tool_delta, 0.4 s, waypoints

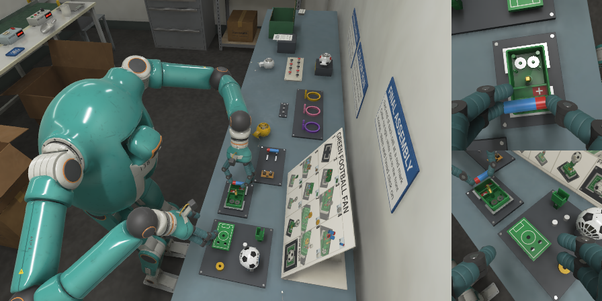R -110 784 455, 51 77 39, 60 1 -80, 68, tips 0 -43 146, 12 42 146, -12 42 146. L -4 862 677, -6 94 -34, -92 8 39, 39, tips 0 29 145, 12 -23 146, -12 -32 147. Base. Camera 936, -4 72 70, 100 6 0

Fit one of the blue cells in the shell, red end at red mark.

R500500500500500500501t500500500i500500500m500500500 L509505515500500500485t500493498i500500500m500509498 B500500500
